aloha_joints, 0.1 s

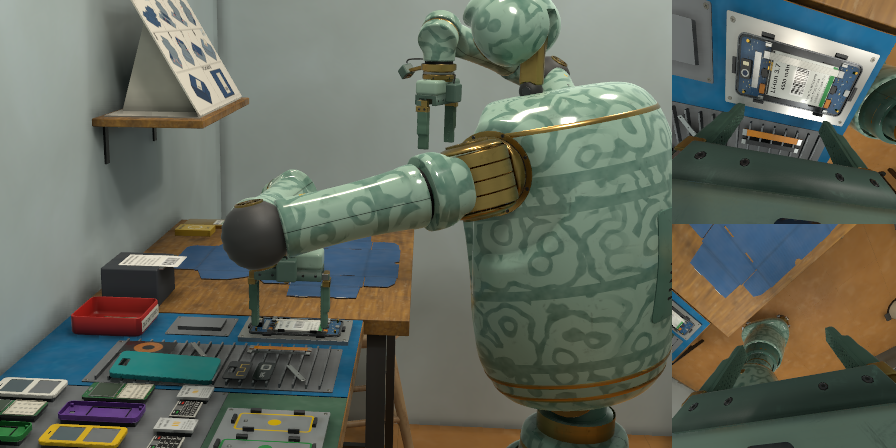R joints 132 61 -88 120 -113 135 -167, 393 -267 293, 0 0 -100, 0 -100 0, 110. L joints 85 50 -84 120 112 -109 41, 436 198 41, 1 -1 -100, -90 -44 0, 105. Torso joints 243. Base. Camera -394 1418 548, 51 -83 -23, -85 -52 1
[1.486, 0.866, -1.460, 2.101, 1.953, -1.896, 0.723, 0.95, 2.302, 1.062, -1.537, 2.097, -1.967, 2.352, -2.909, 1.00, 0.243, 0.000, 0.000, 0.000]

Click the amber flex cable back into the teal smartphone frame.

[1.452, 0.971, -1.445, 2.140, 1.932, -1.871, 0.645, 0.95, 2.302, 1.062, -1.538, 2.096, -1.968, 2.353, -2.910, 1.00, 0.243, 0.000, 0.000, 0.000]
